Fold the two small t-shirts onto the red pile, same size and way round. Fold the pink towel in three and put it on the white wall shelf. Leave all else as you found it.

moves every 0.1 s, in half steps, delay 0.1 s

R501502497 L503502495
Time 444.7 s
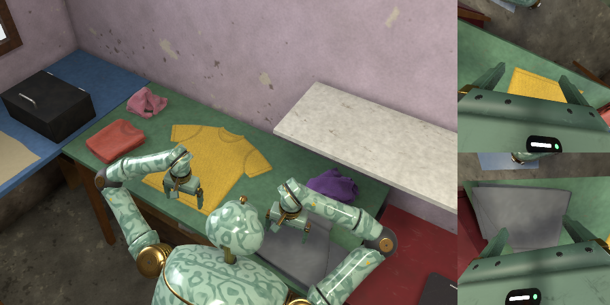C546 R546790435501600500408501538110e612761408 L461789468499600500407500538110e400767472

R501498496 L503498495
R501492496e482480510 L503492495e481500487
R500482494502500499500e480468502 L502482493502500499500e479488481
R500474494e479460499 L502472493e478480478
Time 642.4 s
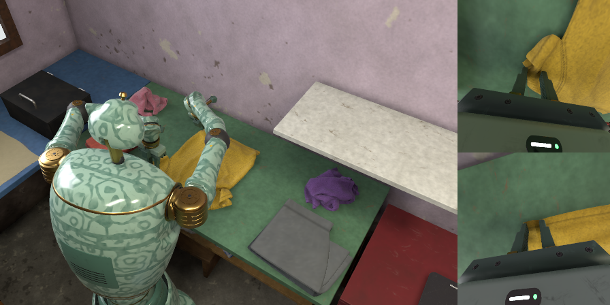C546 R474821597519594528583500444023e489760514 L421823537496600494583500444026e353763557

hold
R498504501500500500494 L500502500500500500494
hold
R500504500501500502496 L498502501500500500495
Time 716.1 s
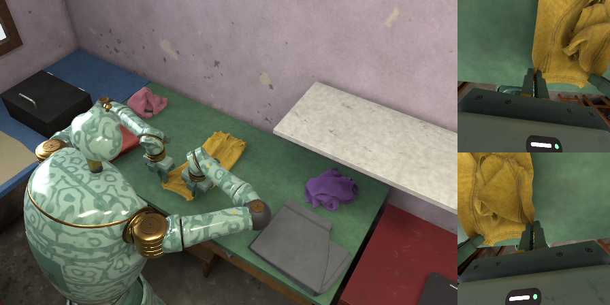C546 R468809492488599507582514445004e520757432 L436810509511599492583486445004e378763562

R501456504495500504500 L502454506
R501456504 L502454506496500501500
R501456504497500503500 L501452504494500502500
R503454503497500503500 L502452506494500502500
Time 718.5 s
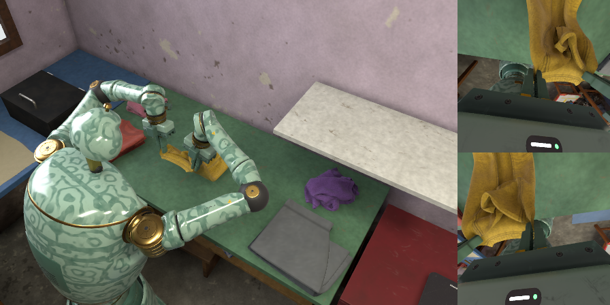C546 R469775495478598498580517443004e518739436 L439773513507598479583483447004e378742562

R512500523498500501500 L514500529
R516500529499498503500 L518502536498500501500
R518500530 L521504539
R519500532500500500500 L521506537
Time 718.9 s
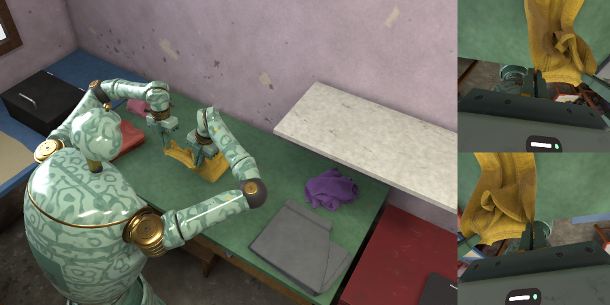C546 R471775500477597497581517443004e516738439 L442774519506597478584484448004e378742562

R518500530 L520506536498498501500
R518500530500498500500 L518506536
R518502530498498501500 L518508536
R517502528 L519508534500500500500
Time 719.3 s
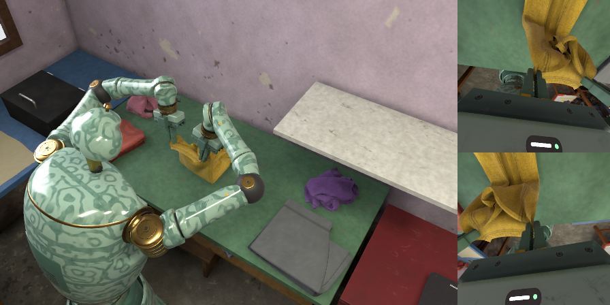C546 R475775507476597496581517444004e515737443 L447775528505597476584483449004e378742561

R517502526500500500500 L518510530499498503500
R517504526 L517512528
R517510526500500500500 L517516528500500500500
R516516524498500501500 L516520529
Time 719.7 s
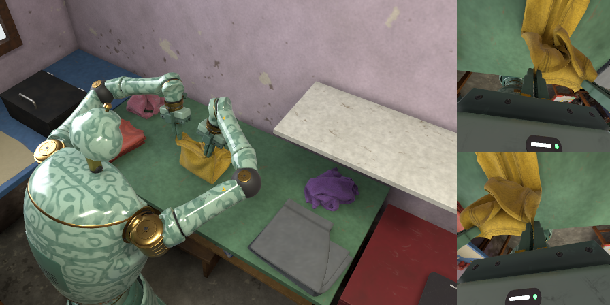C546 R479776513476597495581518444004e512737447 L451778535504597476585484449004e380742561

R516524524 L517526526500500500500
R518530524 L516530524
R518534524500500500500 L516532524498500501500
R518536522498500501500 L514532525
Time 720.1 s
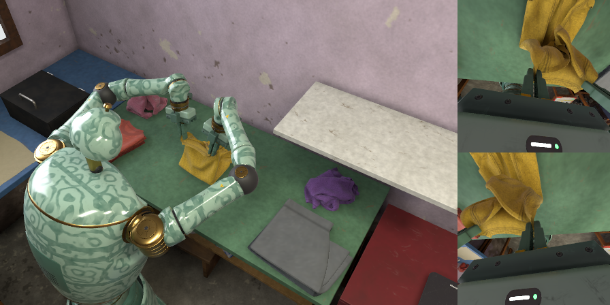C546 R483781519475597494581518444004e510739452 L455784541504597475585484449004e382744560

R516538522 L514534525
R516538522 L516536522501498502500
R518538522500500500500 L516534522
R518536522 L514532523500500500500
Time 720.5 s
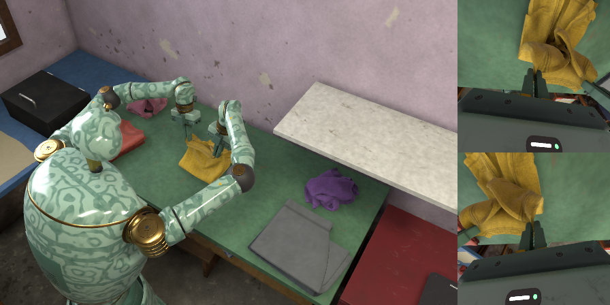C546 R487789525474596493581518443004e508743456 L459792546503596473585484450004e385748559

R516534522498500501500 L514532523
R515534520 L514532523498500501500
R515532520 L514532523
R515532520 L516532522
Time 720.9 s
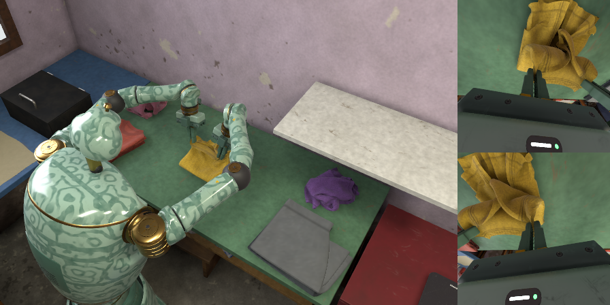C546 R490797530473596492580518443004e505747462 L462799551502596472585483450004e389751557

R515532520498500501500 L514530523501500502500
R515534520 L513532521
R515536520 L513534521
R514534518499500498500 L513532521500498500500
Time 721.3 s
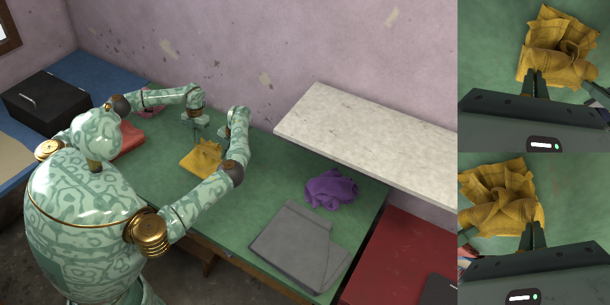C546 R493805535472596491580518443004e500751468 L465807556501596471585484450004e395754554

R514530517 L512528519
R511526515497500499500 L509526516500500500500
R509520510 L506518513
R506514506 L503512510
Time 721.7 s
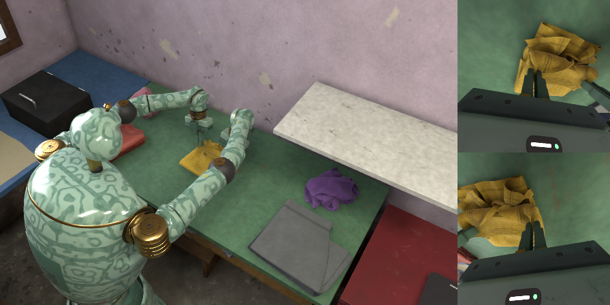C546 R496812539472595490580517443004e492755475 L468814560501596470585484450004e400757550

hold
hold
hold
hold
hold
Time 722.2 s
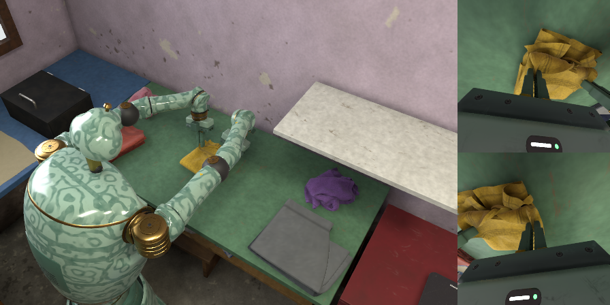C546 R497814540472596490580517443004e488757477 L469816561501596471585484450004e402758549

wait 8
R496490493 L496490493
R491480486 L491478486
R486468477 L484466478
R480458471501500502500 L480460471
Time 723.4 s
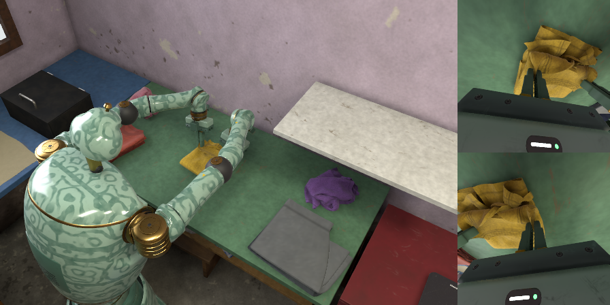C546 R496812539472596490580517443004e492755475 L468814560501596471585484450004e400757550

R477456468 L477456468
R476456466 L476456466
R476458466500500500500 L476458464
R476458466 L476460464
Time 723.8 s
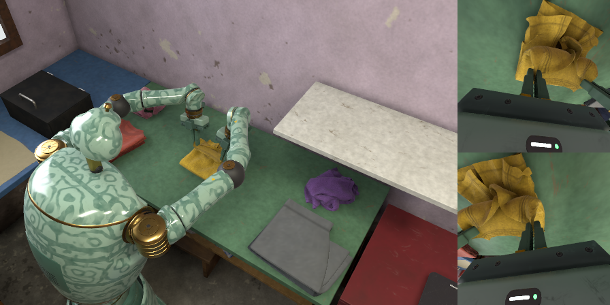C546 R492803533472596490580517443004e502750465 L464805554501596471585484450004e392753556

R476460464 L474460464
R476462464 L474460464e477492512
R474462464 L475462462499500503500
R473462462 L475464462497500503500
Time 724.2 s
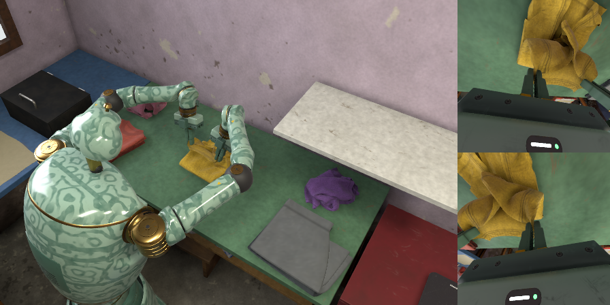C546 R487795525473596490580517443004e508745458 L459797546502596471585484450004e386751559

R474464460 L472464461
R472466461497500503500 L472466461
R472466461 L472468461497502503500
R472468461497498503500 L472468461
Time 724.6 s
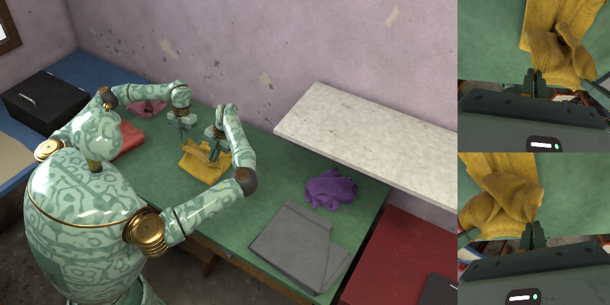C546 R482788517472595490580517443004e511742452 L454789538501595470585484450004e382748561

R475472462 L473472462
R477476468498500501500 L477476468498500501500
R484482476 L484482476
R488488483498500501500 L489488485499500503500
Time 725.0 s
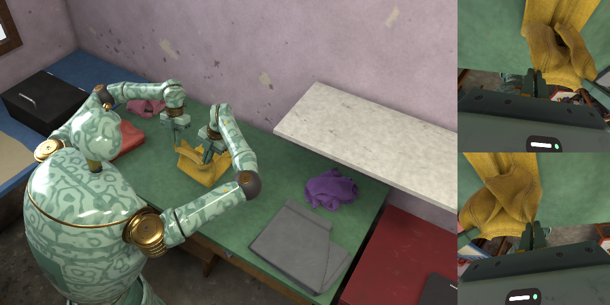C546 R476782509471595488580517443004e513740447 L448783530500595469585484450004e380747562

L493494492
R499496496
hold
hold
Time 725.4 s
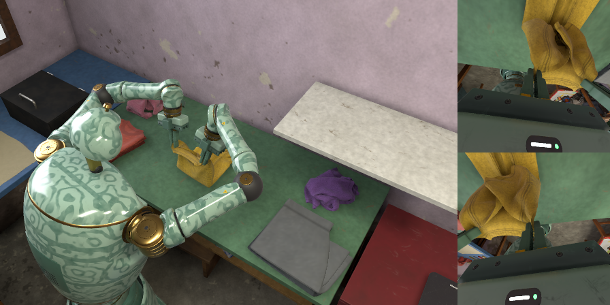C546 R475780507471595488580517443004e514739446 L447782528499595468585484450004e379746562

hold
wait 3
R504504505498500501500 L504502505
R508508512 L508506512498500501500
R512512519498500501500 L513512521
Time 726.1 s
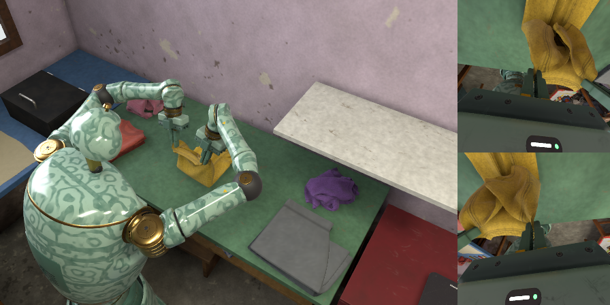C546 R476781508470595487580517442004e514739446 L448782529499595468585484450004e380746562

R516516524499500503500 L514518525498500501500
R517520528497500503500 L517520526496500501500
R517522528 L517520526
R519520525498500501500 L517520526498500501500
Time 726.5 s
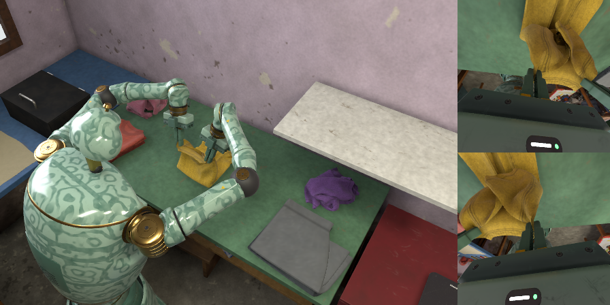C546 R479785514468594485580517442004e511741451 L451787534498594465585484451004e381747561

R518520524498500501500 L517520526498500501500
R516520524498500501500 L517520526499500503500
R516522524496500501500 L517522526499500503500
R518522524 L516522524498498501500
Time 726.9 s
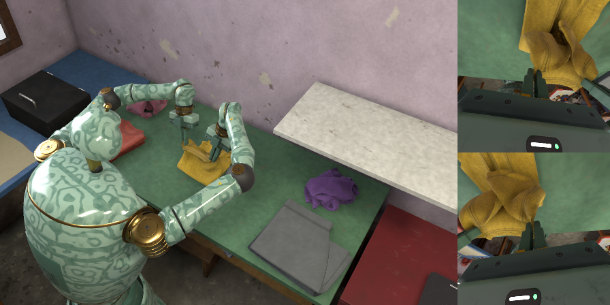C546 R483790520467593483579517442004e508742456 L455791540496593463586484451004e385749559

R518522524498500501500 L516522524498498501500
R516524524 L516522524
R516524524 L516524524500500500500
R516524522 L514524523
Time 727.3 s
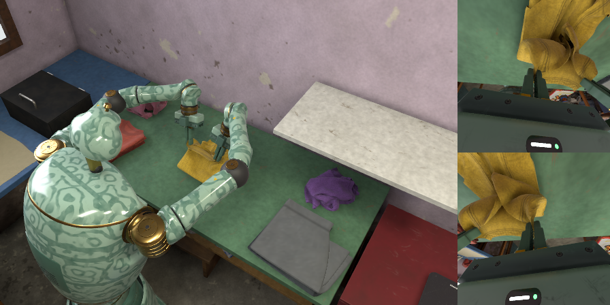C546 R487795526466592481579517442004e504745462 L459797546496592462586484452004e389750557

R516526522500500500500 L514524523500500500500
R515526520 L516526522
R515526520497500499500 L516526522500500500500
R514524518 L513524521
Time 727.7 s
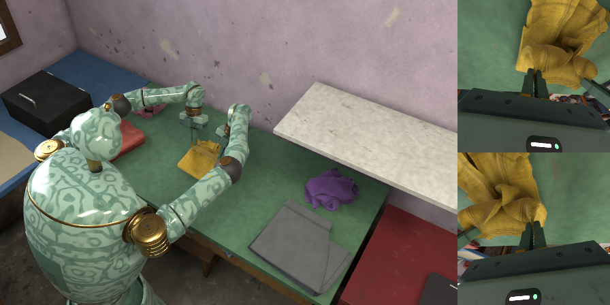C546 R490801531465592481579517441004e499748469 L463803551495592461586484452004e395752554

R511520515 L510522518
R510516511 L508516512
R507510508 L504508507
R503504503 L501504504
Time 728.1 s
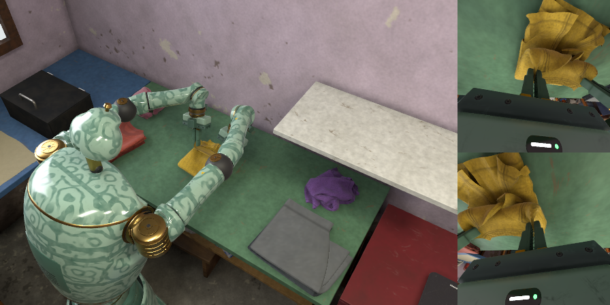C546 R493806534466592480579517441004e491752475 L465808555495592461586484452004e400754551

hold
L500498500
hold
hold
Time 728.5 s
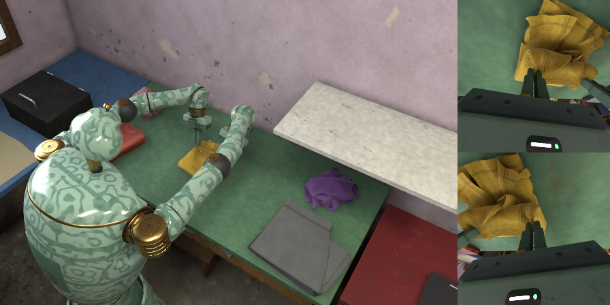C546 R493806535466592480579517441004e490752476 L465808555495592461586484452004e400755550

hold
R499498498500500500529 L497498499500500500529
hold
hold
hold
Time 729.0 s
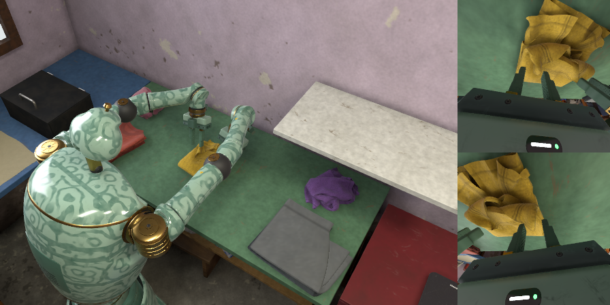C546 R493806534466592480579517441033e490752476 L465808555495592461586484452033e400755550

R498498501 L500498500
R504492505504500499500 L504492507502500499500
R511486509507500496503 L507484515507500496503
R520474508512500492500 L502472518512500492500
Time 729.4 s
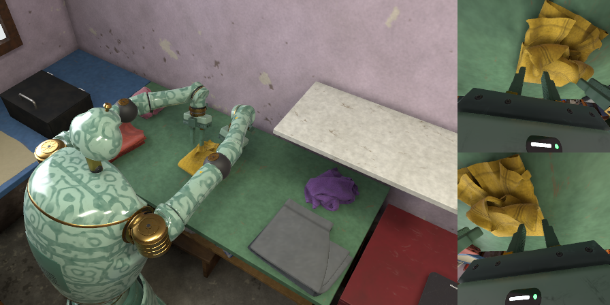C546 R494805535467592482579517441033e490752476 L466807556496592462586484451033e401754549

R523464507517500488505 L497464522518500490505
R521460508520500485500 L497462522522500489500
R518462509520500485500 L498464520521500487500
R514466512518500486500 L500464519519500488500
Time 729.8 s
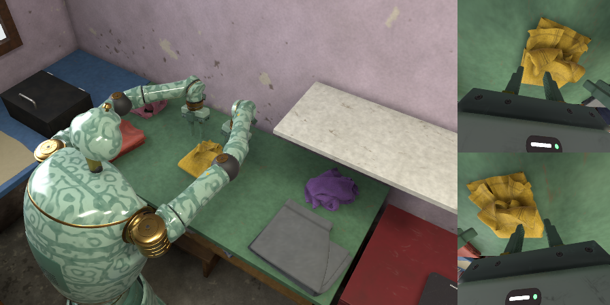C546 R499798537476597494581517444041e497747470 L466800561503597475585484449041e396750553

R514466512518500486503 L500466519522500489504
R514468512520500485500 L501468516522500489500
R513468513520500485500 L503468516522500489500
R510474511517500486500 L502472512518500490500
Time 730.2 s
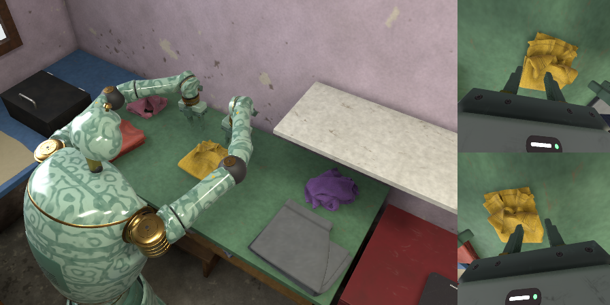C546 R502791540487599509583516446044e502742464 L466792566512599491583485446045e389745557

R508478510513500489500 L501476510516500491500
R507484508511500490500 L501484508513500494500
R502488506508500493503 L501488502509500495500
R501494502
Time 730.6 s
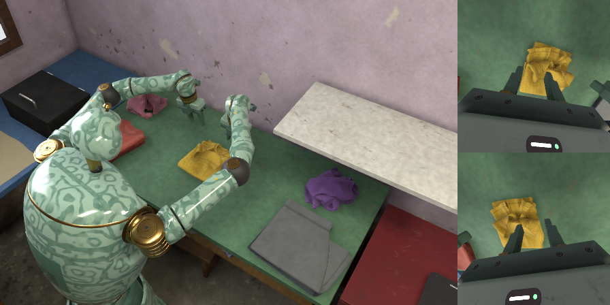C546 R504787543495598518584514448044e505740460 L467788568518598502582486445045e385743558

hold
hold
hold
hold
R487500492502500499495 L498502486499500498497
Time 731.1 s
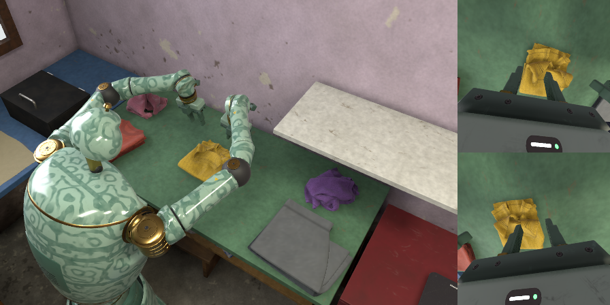C546 R504787543496598519584514448047e505740460 L467788568519598503582486445045e385743559

R474502485504498501486 L495504472499500496488
R462506479506498504500 L492508456500502494500e483520512
R452512474506500506491 L491514446499504492491
R451518472508500504500 L490518449499502492500
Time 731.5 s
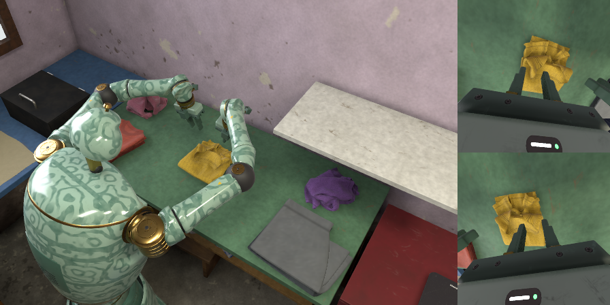C546 R498788539494597522584517449024e508741456 L466789561523597503581483444024e382745560

R453520473508500504490 L490520449499502492491
R460522473508500506500 L491524452499502490500
R465524476508500506494 L491528459499502492493
R470528478506498506500 L491530465498502492500
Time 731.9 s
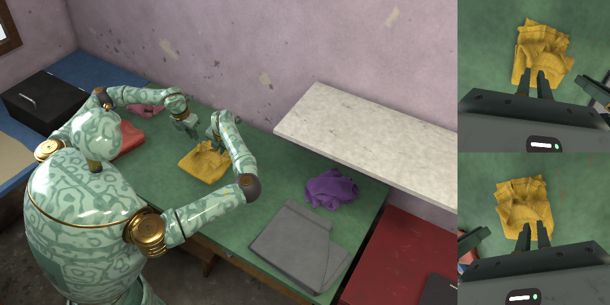C546 R488793533491595529584523450006e513746449 L464794550530595503579477443005e378751563

R474528479508498504500 L492530469499504492500
R479530481508500499500 L491532473504502492500
R484536482510500497500 L491536478508500493500
R488542483509500495500 L490542482508500493500
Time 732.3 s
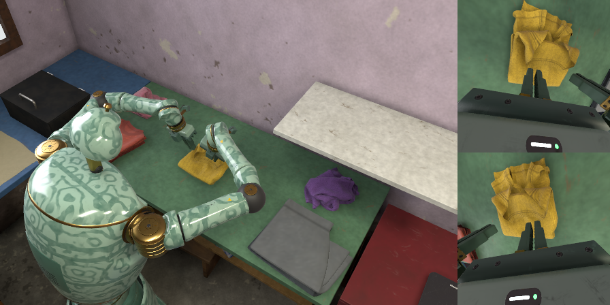C546 R483800529490593534584527452006e516751444 L462801544536593504576473441005e374757564

R491546484508500493500 L489548485509500495500
R491544486508500493500 L490546489509500495500
R492540490507500496500 L493540492507500496500
R496532493505498496500 L494530496505500496500
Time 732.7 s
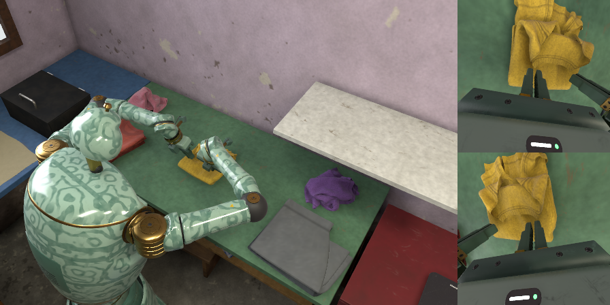C546 R482810526495591541585526453006e518757440 L460812541540591510575474439005e372763564

R496522495503498497500 L495520497503500497500
R499510498502500499500 L496512499
R499502498 L498502501502500499500
L500498500
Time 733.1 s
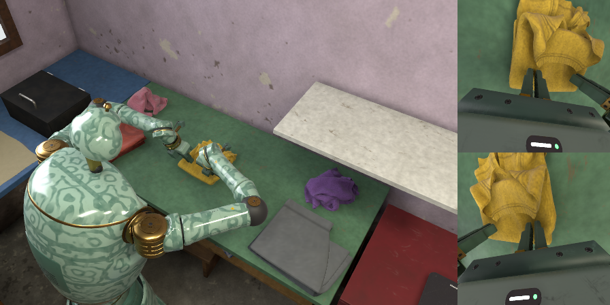C546 R481814526495590543585526455006e518761438 L459816540541590512575474439005e371766564

L499498498
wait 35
L500498500
R504498505502500499500 L504498505
R509498514503500497500 L509498514502500499500
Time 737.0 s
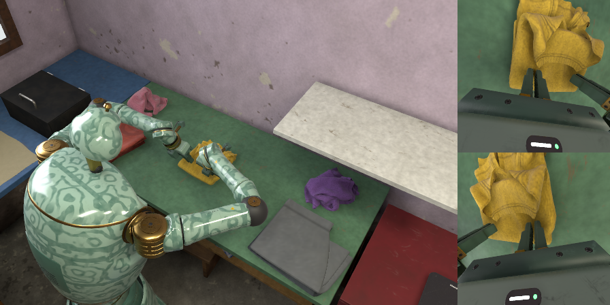C546 R481814526495590543585526455006e518761438 L459816540541590512575474439005e371766564

R514498523503500497500 L513498521503500497500
R517496528505500496500 L517496526505500496500
R519494527507500496500 L519494527507500496500
R519492527505502496500 L519494527507500496500
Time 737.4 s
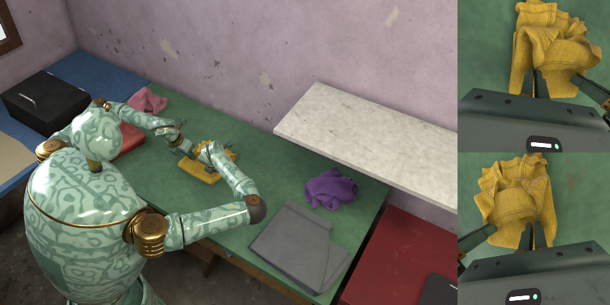C546 R484814530497589545586525455006e518761440 L462815545543589514574474438005e372766564

R519490527504502499500 L517492526
R517488526504500499500 L517488526
R516486524 L517484526
R518482524 L516482524
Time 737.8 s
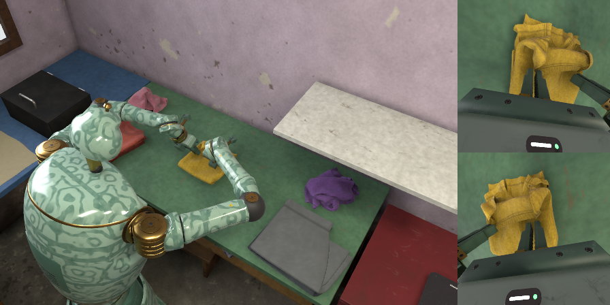C546 R488812536499588548586525456006e517761443 L466814551544588517574475437005e373765564

R516480524 L516480524
R516480524 L516480524
R518482524 L516482524
R516488524 L516486524
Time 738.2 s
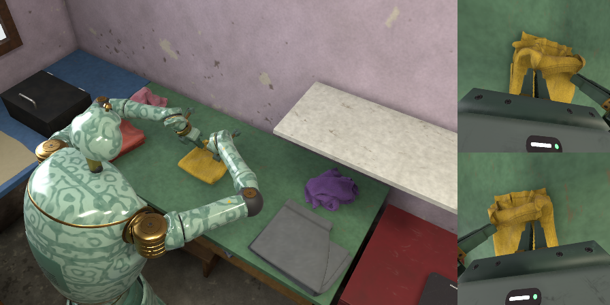C546 R492808542499588548586525456006e515759446 L470810557544588517574475437005e376763563

R517494526 L517492526501500497500
R519498527501500497500 L519498525
R522502529 L519502527502500499500
R520504529502500499500 L520504529504500499500
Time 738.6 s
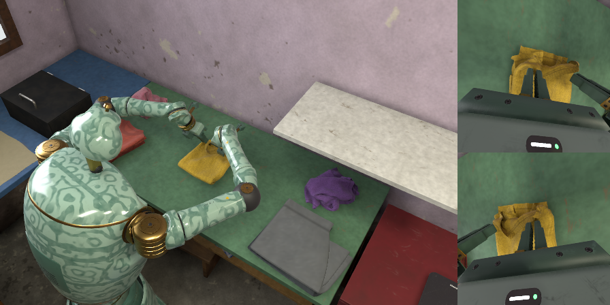C546 R496807548499588548586525456006e513758451 L474809563545588517574475437005e378762562

R520504529504500499500 L520504529
R520504529503500497500 L520504529501500497500
R519502527 L517502528503500497500
R517502526502502499500 L517502526
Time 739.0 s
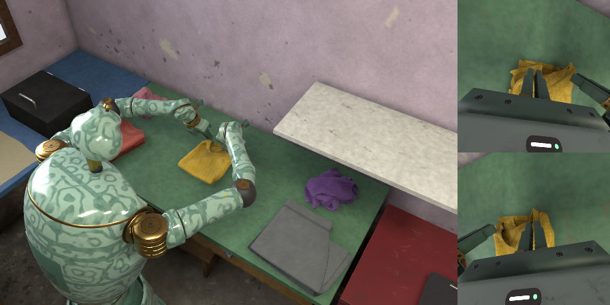C546 R501808555500587549586525456006e510760456 L479810570545587518573475437005e382763561

R515498520 L516498522
R514494517501500497500 L512494519
R512484517 L509482516
R509474516502500499500 L509472514
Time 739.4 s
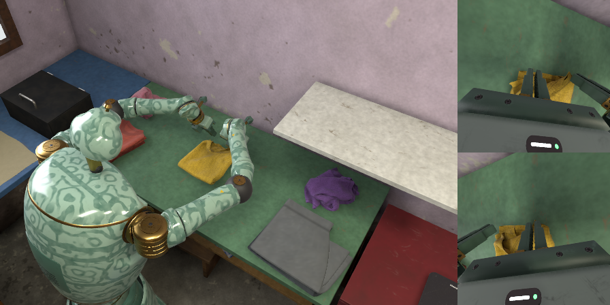C546 R504808560500587550586525456006e507760460 L483810575546587519573475436005e385763559

R506468513 L508468510
R507468508 L506470506
R504474505 L504474507
R503482501 L501482504
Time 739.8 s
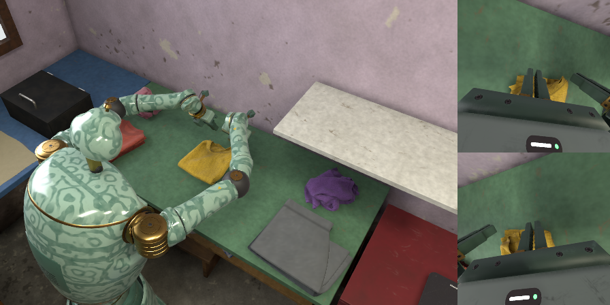C546 R506802563500586550586525456006e505757463 L484804578546587519573475437005e388760558

R500490500 L500490500
R500496500
hold
hold
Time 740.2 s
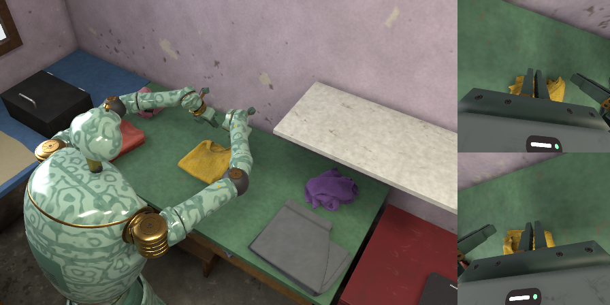C546 R507800564500586550586525456006e504756463 L485802578546587519573475437005e388758558

R498494486494500502506 L486494494497500503507
R496490470486502502520 L471488488492498509520
R496482455480502504500 L457482483488498514500
R494478443475500508513 L446480476483498520513
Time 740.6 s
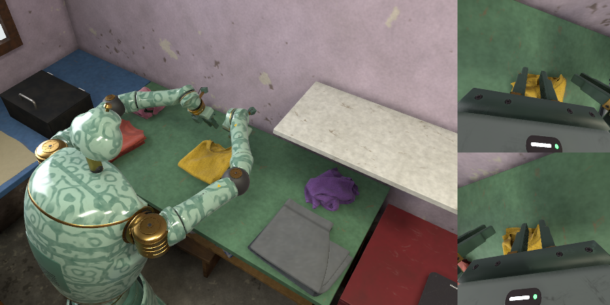C546 R507799561500589546586524455026e505754462 L482801577543589517574476438025e387757559

R495478439473500509500 L441478475482496523500
R493478439471502509510 L439478475482496523510
R492478444473502507500 L444478476481498521500
R495480451477500506504 L451480480485498518504
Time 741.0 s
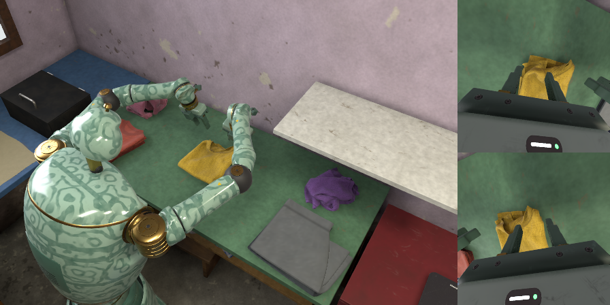C546 R505794548495596528584520450049e507747460 L470796572529596506579480442048e382751561

R497486463483500506500 L463486485490498514500
R498490473489500504500 L475490489493500511500
R498494486 L487494494496500506500
R498496494498500501500
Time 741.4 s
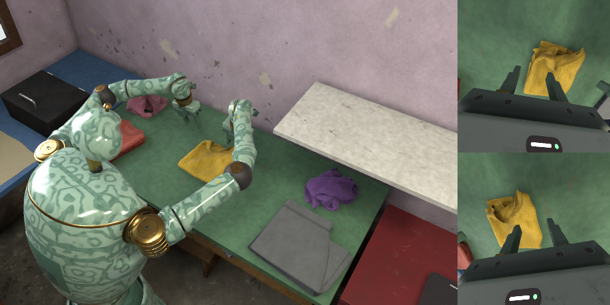C546 R505791540491598516584516447053e507743459 L462793569518598498582484445052e380747561

hold
hold
L509500482502496499496
L520502464506490500486
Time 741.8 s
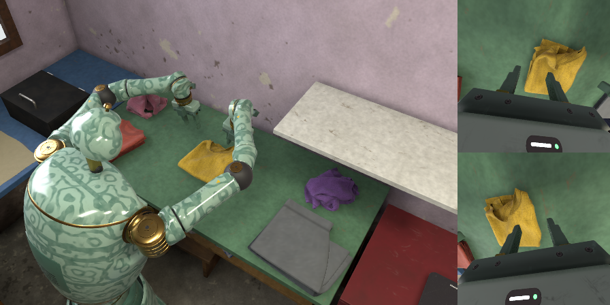C546 R505791539491599515583515447053e507743458 L461793568518598498582484446052e380747561

L531504446510486499500
L536506436513482496491
L537512438515480495500
L535516445514480498490
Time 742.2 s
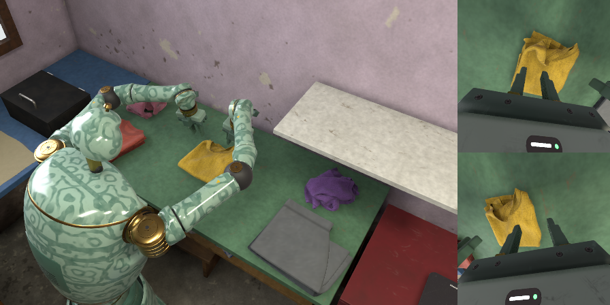C546 R505791539491599515583515447053e507743458 L469794556519598508588486455029e385747559

L529520453514480498500
L524522463513480496491
L517524474513480496500
L514526485513480496500
